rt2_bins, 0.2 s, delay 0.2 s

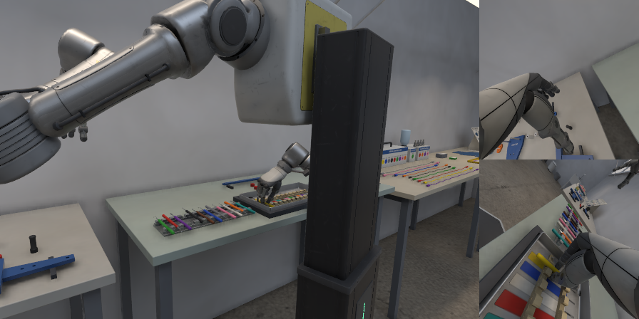R 304 -283 875, 28 -3 -96, 27 96 5, 1, tips 16 38 135, 17 63 136, 7 48 73, -11 45 65. L 501 336 1175, 0 0 -100, -100 0 0, 104, tips 9 10 133, 25 -112 135, 6 -113 135, -11 -113 131. Base. Camera -341 658 1261, 63 -75 -18, -77 -64 2

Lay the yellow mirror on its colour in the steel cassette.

0 128 128 128 128 128 128 242 128 125 128 128 130 128 128 128 128 128 128 128 128 128 128 128 128 128 0 128 128 128 128 128 128 128 128 128 128 128 128 128 128 128
